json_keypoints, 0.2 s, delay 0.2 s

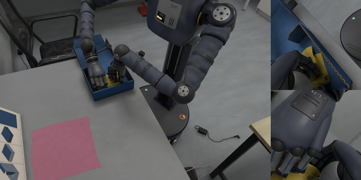R 453 -83 831, 11 36 -92, 38 85 38, 25, tips 15 27 124, 21 66 125, 4 66 126, -12 67 122, -27 68 109. L 370 -50 830, 22 30 -93, 38 85 36, 24, tips 15 -27 124, 21 -66 126, 4 -66 125, -12 -67 121, -27 -68 109. Base. Camera 861 469 1633, -49 -41 -77, -69 72 6
{"right": {"points": [440.5, -127.3, 941.8, 444.8, -102.4, 822.4, 461.7, -64.6, 839.2], "thumb": [14.9, 26.6, 124.2], "index": [21.1, 66.2, 125.5], "middle": [4.0, 66.3, 125.6], "ring": [-12.4, 67.0, 121.9], "little": [-27.5, 68.5, 109.4]}, "left": {"points": [343.9, -85.8, 941.8, 378.7, -31.2, 838.3, 361.6, -69.0, 822.2], "thumb": [15.2, -26.8, 124.3], "index": [21.0, -66.3, 125.7], "middle": [3.7, -66.3, 125.4], "ring": [-12.3, -67.0, 121.5], "little": [-27.5, -68.4, 109.0]}, "base": [0.0, 0.0, 0.000]}

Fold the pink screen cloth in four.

{"right": {"points": [440.8, -127.5, 944.5, 445.2, -102.2, 825.3, 461.8, -65.1, 841.8], "thumb": [14.9, 27.7, 124.2], "index": [21.1, 67.0, 125.5], "middle": [4.0, 66.4, 125.6], "ring": [-12.4, 67.0, 122.0], "little": [-27.4, 68.6, 109.3]}, "left": {"points": [344.2, -85.4, 944.1, 379.1, -30.8, 840.7, 361.9, -68.6, 824.5], "index": [21.1, -66.4, 125.8], "middle": [3.8, -67.1, 125.2], "ring": [-12.2, -67.3, 121.9], "little": [-27.4, -68.4, 109.0]}}
